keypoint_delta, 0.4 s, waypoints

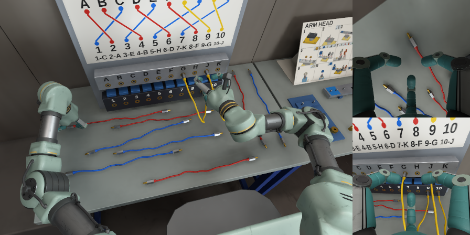R 121 575 555, -35 20 92, 80 58 18, 42, tips 0 -29 133, 25 14 133, -25 15 133. L -401 775 495, -18 97 19, -18 -22 96, 42, tips 0 29 132, 25 -14 132, -25 -14 132. Base. Camera 1698, 3 82 57, 100 -3 0

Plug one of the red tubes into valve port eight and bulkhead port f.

R558423454465575454470586441t500501500i501500500m500500500 L490509514496499501497500492t500499500i500500500m500500500 B500500500
